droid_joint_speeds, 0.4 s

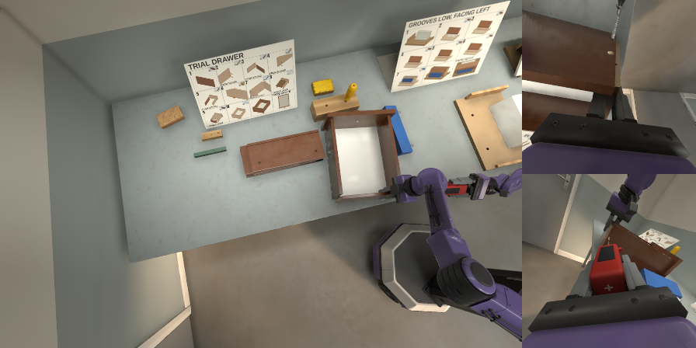R joints 42 56 75 109 -120 50 98, 398 -68 891, 63 78 0, 60 -48 65, 46. L joints 99 21 53 87 57 80 -80, 563 155 909, 22 29 -93, -80 60 0, 17. Torso joints 838. Base. Camera 730 625 2008, 19 -15 -97, -67 -74 -1

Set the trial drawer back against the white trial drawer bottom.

[0.00, 0.00, 0.00, 0.00, 0.00, 0.00, 0.00, 0.61, -0.02, -0.03, 0.00, -0.05, 0.01, -0.03, -0.07, 1.00, 0.000, 0.000, 0.000, 0.000]
